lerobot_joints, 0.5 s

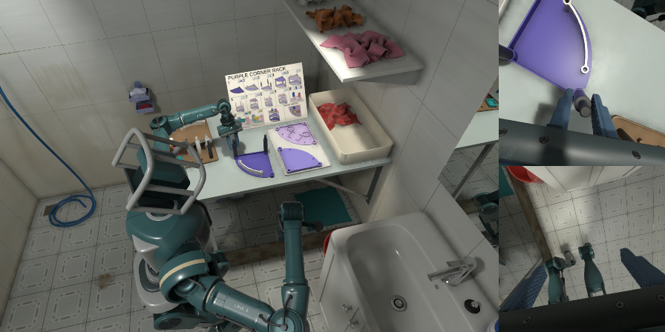R joints 107 52 -85 116 -72 102 -104, 381 -202 181, 0 0 -100, -18 -98 0, 110. L joints 55 83 -48 94 -74 92 -74, 403 435 86, 3 -34 -94, -100 -9 0, 27. Torso joints 347. Base. Camera 118 -654 1165, 21 64 -74, 93 -37 -6
{"right_j1.pos": 107.1, "right_j2.pos": 52.3, "right_j3.pos": -85.2, "right_j4.pos": 116.4, "right_j5.pos": -72.2, "right_j6.pos": 101.6, "right_j7.pos": -103.5, "right_grip.pos": 100, "left_j1.pos": 55.0, "left_j2.pos": 83.2, "left_j3.pos": -47.9, "left_j4.pos": 94.2, "left_j5.pos": -73.9, "left_j6.pos": 92.3, "left_j7.pos": -73.9, "left_grip.pos": 24, "t1.pos": 346.8, "forward.pos": 0.0, "left.pos": 0.0, "turn_left.pos": 0.0}

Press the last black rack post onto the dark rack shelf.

{"right_j1.pos": 107.1, "right_j2.pos": 52.3, "right_j3.pos": -85.2, "right_j4.pos": 116.4, "right_j5.pos": -72.2, "right_j6.pos": 101.6, "right_j7.pos": -103.5, "right_grip.pos": 100, "left_j1.pos": 56.8, "left_j2.pos": 83.3, "left_j3.pos": -46.6, "left_j4.pos": 92.1, "left_j5.pos": -73.7, "left_j6.pos": 96.0, "left_j7.pos": -74.9, "left_grip.pos": 28, "t1.pos": 346.9, "forward.pos": 0.2, "left.pos": 0.0, "turn_left.pos": 0.0}
